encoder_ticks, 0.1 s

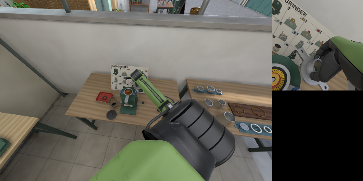R joints 12 29 98 -86 49, 514 -405 279, -2 -2 -100, 65 -76 1, 39, tips 15 19 124, 24 70 125, 6 75 126, -10 43 55. Torso joints 887. Base. Head -40 53. Camera 108 -48 893, 46 -38 -80, -64 -77 0
2184,2380,3165,1065,2605,39,15,19,124,24,70,125,6,75,126,-10,43,55,887,0,0,2048,1592,2654

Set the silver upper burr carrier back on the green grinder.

2189,2334,3218,1056,2506,24,17,47,116,22,62,123,5,59,121,-10,43,55,887,0,0,2048,1594,2654
